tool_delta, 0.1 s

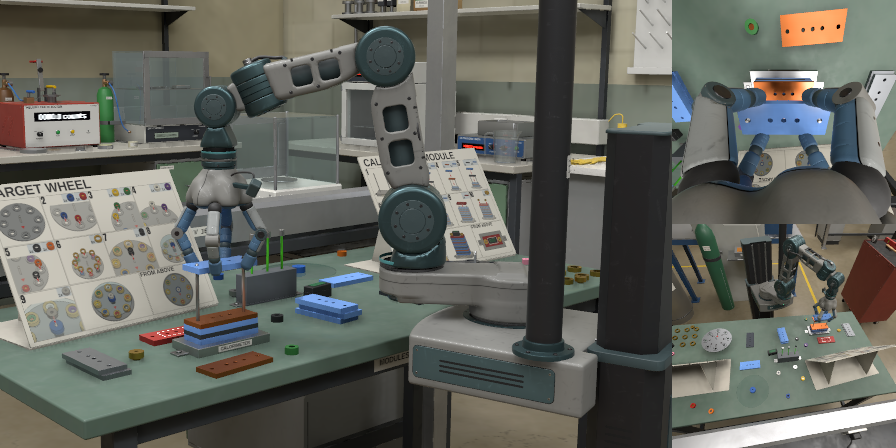R -195 333 1614, 0 100 0, -100 0 5, 70, tips 0 -44 157, 44 0 157, 0 45 157, -45 0 157. Base. Camera 1342, 0 16 99, 100 -1 0

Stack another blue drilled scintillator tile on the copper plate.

R500500526500500500485t500515496i476500492m500476492r523500493 B500500500
